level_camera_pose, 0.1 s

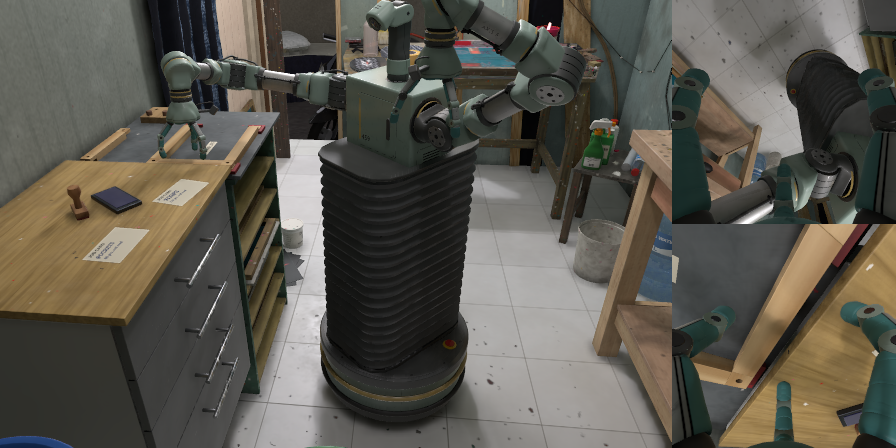R -453 618 1489, -2 99 -12, -12 -12 -99, 113, tips 0 -59 147, 58 33 146, -59 34 145. L 196 389 1087, 0 100 0, -99 0 15, 142, tips 0 82 147, 71 -41 147, -71 -41 147. Base. Camera 1599, -1 51 86, 100 2 0
R387655622498599488488488401113t500500500i500500500m500500500 L549597522500600500401500515142t500500500i500500500m500500500 B500500500

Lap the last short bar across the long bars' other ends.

R387654622498599488488488401112t500496500i498499501m503498502
